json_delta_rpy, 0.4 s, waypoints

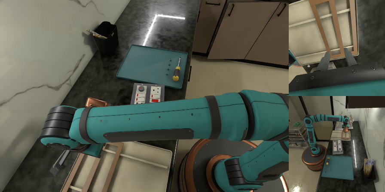R 712 18 133, -1 -2 -100, 98 -20 -1, 45. Base. Camera 513 157 692, 6 -57 -82, -100 -6 -3

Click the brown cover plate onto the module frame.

{"arm": {"position": {"x": 26.5, "y": 42.1, "z": -1.2}, "rotation": {"roll": 0.6, "pitch": -0.2, "yaw": -0.1}}, "base": {"forward": -0.1, "left": -0.1, "turn_left": 0.0}}
